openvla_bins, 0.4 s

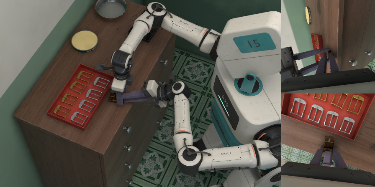R -79 18 1955, -3 56 83, 24 -80 55, 40. L -61 19 1949, -85 11 52, 48 59 65, 12. Camera 2495, 1 -56 -83

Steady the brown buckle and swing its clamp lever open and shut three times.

132 133 139 128 128 128 2 121 115 110 128 128 128 24
